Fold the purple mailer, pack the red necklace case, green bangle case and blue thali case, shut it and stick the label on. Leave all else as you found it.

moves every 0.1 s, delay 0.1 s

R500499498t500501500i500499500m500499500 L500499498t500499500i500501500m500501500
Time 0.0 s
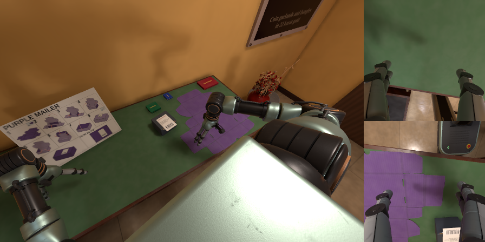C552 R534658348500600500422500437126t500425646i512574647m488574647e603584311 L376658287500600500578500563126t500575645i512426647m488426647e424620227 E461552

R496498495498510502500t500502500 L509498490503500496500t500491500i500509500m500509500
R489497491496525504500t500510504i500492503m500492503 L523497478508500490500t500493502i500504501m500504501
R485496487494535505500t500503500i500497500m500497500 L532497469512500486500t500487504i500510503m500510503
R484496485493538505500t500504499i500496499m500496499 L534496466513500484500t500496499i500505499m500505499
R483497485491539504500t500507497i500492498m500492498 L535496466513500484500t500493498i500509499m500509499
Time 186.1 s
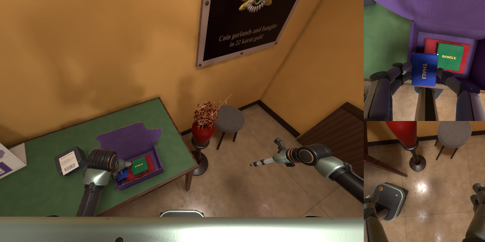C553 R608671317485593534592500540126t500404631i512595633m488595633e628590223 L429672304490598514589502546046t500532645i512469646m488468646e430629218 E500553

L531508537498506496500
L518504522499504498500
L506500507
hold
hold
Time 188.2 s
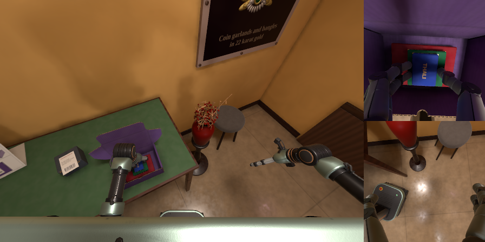C553 R608671317485593534592500540126t500404631i512595633m488595633e628590223 L438689315494599513592500540051t500535645i512466647m488467647e441631228 E500553

Lt500506500m500492500
Lm500492500
Lm500494500
Lm500499500
Lm500502500
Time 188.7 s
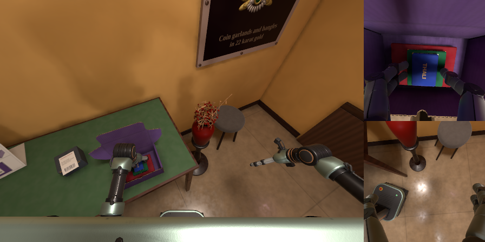C553 R608671317485593534592500540126t500404631i512595633m488595633e628590223 L438689315494599512592500540064t500541645i512460647m488459647e441631228 E500553

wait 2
Rt500507506i500491506m500491506 Lt500492500i500508500m500508500
Rt500510508i500488508m500488508 Lt500488500i500512500m500512500
Rt500511509i500489508m500489508 Lt500488500i500512500m500512500
Rt500511508i500487508m500488508 Lt500499500i500512500m500498500
Rt500512507i500488507m500487507 Lt500496499i500504499m500501499
Rt500512505i500487505m500486505 Lt500487496i500509497m500508498
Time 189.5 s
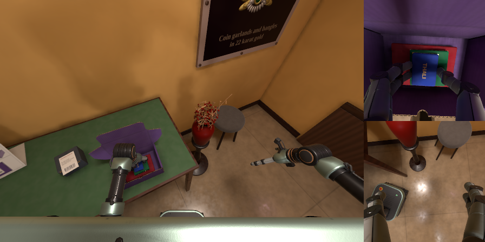C553 R608671317485593534592500540126t500417641i512580643m488581643e628590223 L438689315494599513592500540050t500534646i512469647m488466647e441631228 E500553

Rt500510503i500488503m500487503 Lt500477494i500514496m500516497
Rt500507501i500489501m500489501 Lt500477494i500517496m500516497
Ri500488500m500488500 Lt500478493i500519495m500517496
Rt500503500i500489500m500489500
Rt500509500i500489500m500489500
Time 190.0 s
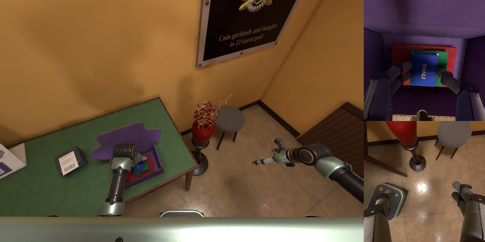C553 R608671317485593534592500540113t500430645i512561647m488561647e628590223 L438689315494599512592500540046t500531645i512468647m488468646e441631228 E500553

Rt500511500i500489500m500488500
Rt500511500i500489500m500488500
Rt500509500i500489500m500488500
Rt500508500i500489500m500488500
Rt500509500i500489500m500488500
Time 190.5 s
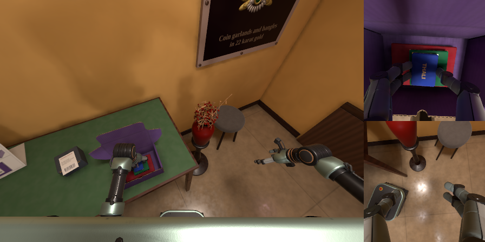C553 R608671317485593534592500540083t500445646i512545647m488544647e628590223 L438689315494599512592500540046t500531645i512468647m488468646e441631228 E500553

Rt500509500i500488500m500488500
Rt500510500i500488500m500488500
Rt500510500i500488500m500488500
Rt500510500i500488500m500489500
Rt500511500i500494500m500494500
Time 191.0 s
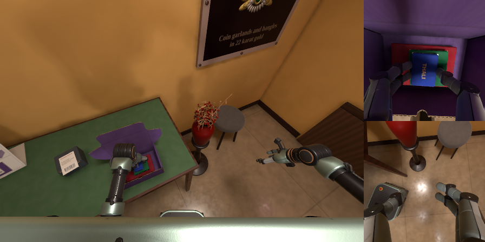C553 R608671317485593534592500540054t500457646i512530647m488528647e628590223 L438689315494599512592500540046t500531645i512468647m488468646e441631228 E500553

Rt500512500i500495500m500496500
Rt500512500
Rt500503500
Rt500506498i500493498m500494498
Rt500504500i500499500m500500499
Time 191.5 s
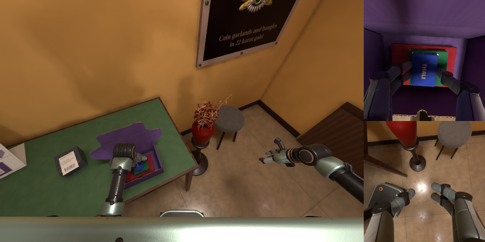C553 R608671317485593534592500540032t500472646i512521647m488521647e628590223 L438689315494599512592500540046t500531645i512468647m488468646e441631228 E500553

Rt500506499i500497499m500497499
Rt500511497i500494498m500494498
Rt500501500i500501500m500501501
Rt500499501i500504501m500504501
hold
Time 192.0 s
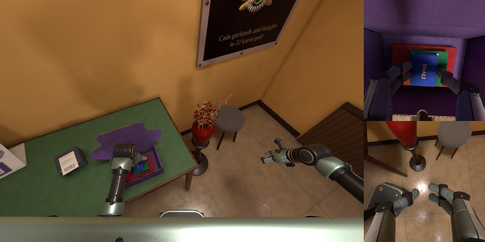C553 R608671317485593534592500540019t500481644i512517646m488517646e628590223 L438689315494599512592500540046t500531645i512468647m488468646e441631228 E500553

hold
hold
L499500499
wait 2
Rt500491500i500509500m500509500
Rt500483500i500517500m500517500
Rt500476500i500524500m500524500
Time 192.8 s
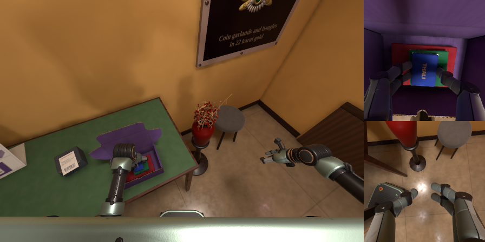C553 R608671317485593534592500540034t500474645i512525647m488525646e628590223 L438689315494599512592500540046t500531645i512468647m488468646e441631228 E500553

Rt500473500i500527500m500527500
Rt500474500i500528500m500528500
Rt500473499i500528499m500523500
Rt500473496i500527495m500524497
Ri500521494m500522495
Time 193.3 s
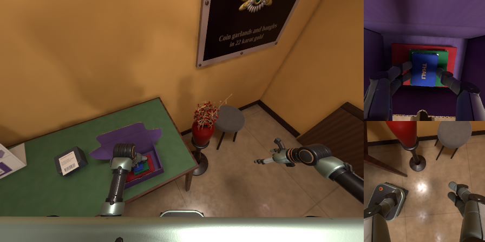C553 R608671317485593534592500540105t500438646i512561648m488560647e628590223 L438689315494599512592500540046t500531645i512468647m488468646e441631228 E500553

Rt500488496
Rm500508497
Rt500495498
Rt500498499
hold
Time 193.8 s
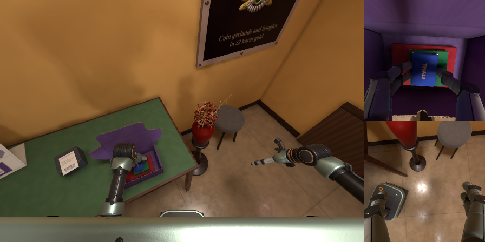C553 R608671317485593534592500540126t500417641i512582642m488582642e628590223 L438689315494599512592500540046t500531645i512468647m488468646e441631228 E500553

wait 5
Rt500509505i500492505m500490505
Rt500513505i500489505m500487505
Rt500512504i500488504m500487504
Rt500507501i500489501m500489501
Ri500487500m500488500
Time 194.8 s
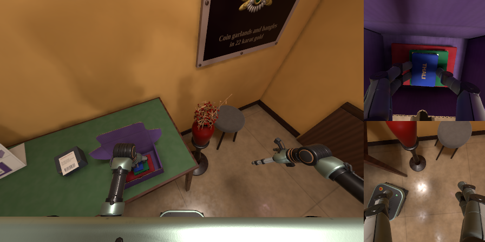C553 R608671317485593534592500540126t500428645i512573646m488571647e628590223 L438689315494599512592500540046t500531645i512468647m488468646e441631228 E500553

Rt500501500i500488500m500489500
Rt500505500i500488500m500489500
Rt500510500i500487500m500489500
Rt500511500i500488500m500489500
Rt500510500i500488500m500489500
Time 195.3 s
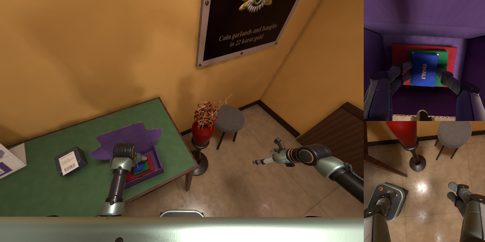C553 R608671317485593534592500540097t500437646i512552646m488552647e628590223 L438689315494599512592500540046t500531645i512468647m488468646e441631228 E500553

Rt500509500i500488500m500489500
Rt500509500i500488500m500488500
Rt500509500i500488500m500488500
Rt500510500i500488500m500488500
Rt500510500i500488500m500488500
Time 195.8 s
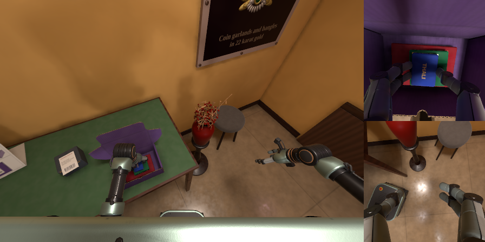C553 R608671317485593534592500540069t500450646i512536646m488537647e628590223 L438689315494599512592500540046t500531645i512468647m488468646e441631228 E500553

Rt500510500i500488500m500488500
Rt500511500i500495500m500494500
Rt500512500i500496500m500495500
Rt500512500i500498500
Rt500512500
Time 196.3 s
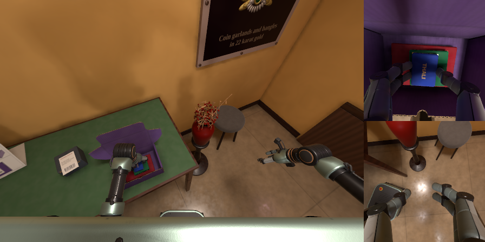C553 R608671317485593534592500540040t500466646i512523647m488523647e628590223 L438689315494599512592500540046t500531645i512468647m488468646e441631228 E500553

Rt500504499i500496499m500495499
Rt500503500i500499500m500499500
Rt500504499i500497500m500497499
Rt500510497i500495498m500495498
Rt500502500i500501500m500501500
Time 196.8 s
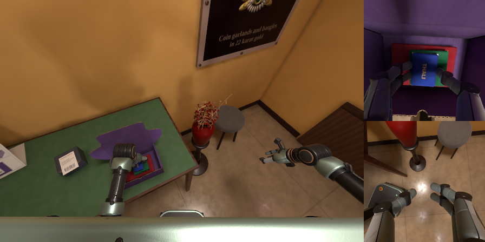C553 R608671317485593534592500540026t500476645i512520646m488520647e628590223 L438689315494599512592500540046t500531645i512468647m488468646e441631228 E500553

hold
Rm500504501
Rt500490501i500510501m500510501
Rt500483500i500517500m500517500
Rt500476500i500524500m500524500
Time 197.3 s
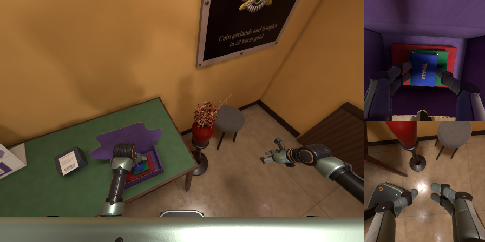C553 R608671317485593534592500540032t500474646i512524646m488524647e628590223 L438689315494599512592500540046t500531645i512468647m488468646e441631228 E500553

Rt500474500i500527500m500527500
Rt500476500i500528500m500528500
Rt500472499i500523500m500528499
Rt500473497i500524497m500528496
Rt500479496i500522495m500522495
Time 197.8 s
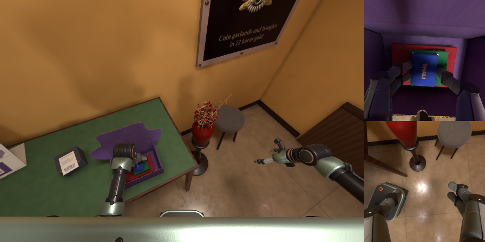C553 R608671317485593534592500540112t500435646i512563647m488565647e628590223 L438689315494599512592500540046t500531645i512468647m488468646e441631228 E500553

Rt500488496i500516495
Rt500494497
Rt500495498
Rt500497498
Rt500499500
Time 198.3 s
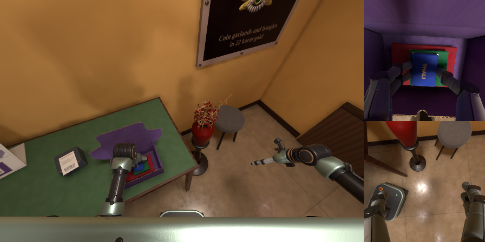C553 R608671317485593534592500540126t500416641i512581642m488582643e628590223 L438689315494599512592500540046t500531645i512468647m488468646e441631228 E500553

Rt500501500
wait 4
Lt500489498i500510498m500509499
Lt500501500i500501500m500501500
Lt500501500i500498500m500498500
Lt500502500i500497500m500497500
Lt500502500i500496500m500496500
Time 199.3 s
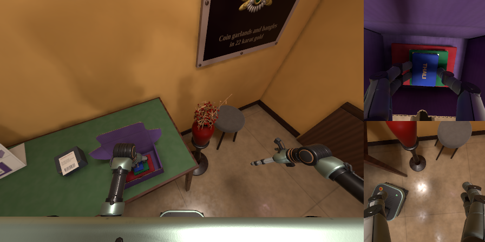C553 R608671317485593534592500540126t500417641i512581642m488582643e628590223 L438689315494599512592500540050t500534645i512467647m488467646e441631228 E500553

R498498499 Lt500507500i500493500m500492500
Lt500507500m500494500
Lt500505500i500496500m500497500
hold
hold
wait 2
